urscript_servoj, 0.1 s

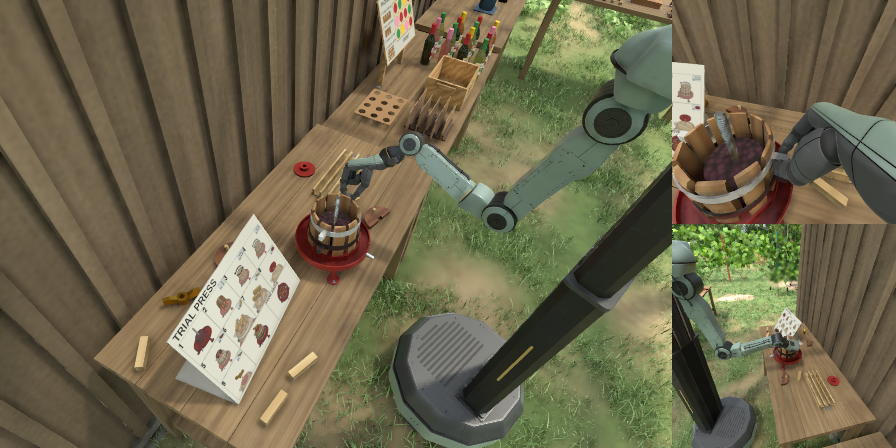R joints -11 9 101 30 -73 5, 583 252 192, -15 49 -86, 95 30 0, 3, tips 20 41 149, 21 73 150, 8 54 76, -14 52 68. Torso joints 783. Base. Camera -54 993 1158, 44 -48 -75, -67 -74 8
servoj([-0.1994, 0.1540, 1.7548, 0.5188, -1.2681, 0.0837])
rq_move(248)
set_thumb([0.020, 0.041, 0.149])
set_index([0.021, 0.073, 0.150])
set_middle([0.008, 0.054, 0.076])
set_ring([-0.014, 0.052, 0.068])
set_torso([0.783])
set_base([0.000, 0.000, 0.0000])

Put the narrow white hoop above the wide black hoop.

rq_move(238)
set_thumb([0.020, 0.036, 0.149])
set_index([0.020, 0.078, 0.150])
set_ring([-0.014, 0.052, 0.069])
set_base([0.000, 0.000, -0.0001])
